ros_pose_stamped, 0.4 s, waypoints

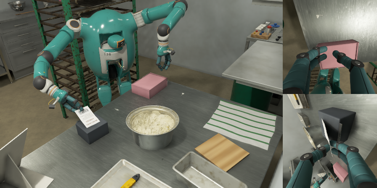R 671 -281 124, 45 70 -56, -55 -28 -79, 0, tips 0 -6 145, 12 6 147, -12 10 146. L 461 248 169, 1 0 -100, 42 -91 1, 13, tips 0 16 145, 12 -15 147, -12 -15 146. Base. Camera 1676 -237 790, -82 23 -53, 29 96 -4
right_pose: {position: {x: 0.6709, y: -0.2812, z: 0.1238}, orientation: {x: -0.798, y: 0.378, z: -0.062, w: 0.466}}
right_gripper: {position: 0.0000}
right_thumb: {thumb_x: 0.0000, thumb_y: -0.0063, thumb_z: 0.1449}
right_index: {index_x: 0.0115, index_y: 0.0062, index_z: 0.1465}
right_middle: {middle_x: -0.0115, middle_y: 0.0099, middle_z: 0.1459}
left_pose: {position: {x: 0.4609, y: 0.2482, z: 0.1685}, orientation: {x: 0.976, y: 0.217, z: 0.005, w: 0.003}}
left_gripper: {position: 0.0135}
left_thumb: {thumb_x: 0.0000, thumb_y: 0.0157, thumb_z: 0.1454}
left_index: {index_x: 0.0115, index_y: -0.0145, index_z: 0.1465}
left_middle: {middle_x: -0.0115, middle_y: -0.0151, middle_z: 0.1465}
base: {forward: 0.0000, left: 0.0000, turn_left: 0.000}

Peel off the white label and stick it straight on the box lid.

right_pose: {position: {x: 0.6847, y: -0.2744, z: 0.1669}, orientation: {x: -0.798, y: 0.378, z: -0.061, w: 0.466}}
right_thumb: {thumb_x: 0.0000, thumb_y: -0.0021, thumb_z: 0.1434}
right_index: {index_x: 0.0115, index_y: 0.0030, index_z: 0.1452}
right_middle: {middle_x: -0.0115, middle_y: 0.0078, middle_z: 0.1452}
left_pose: {position: {x: 0.4611, y: 0.2485, z: 0.1684}, orientation: {x: 0.976, y: 0.217, z: 0.005, w: 0.003}}
left_gripper: {position: 0.0134}
left_thumb: {thumb_x: 0.0000, thumb_y: 0.0156, thumb_z: 0.1450}
left_index: {index_x: 0.0115, index_y: -0.0148, index_z: 0.1466}
left_middle: {middle_x: -0.0115, middle_y: -0.0150, middle_z: 0.1465}
base: {forward: 0.0001, left: 0.0001, turn_left: 0.000}
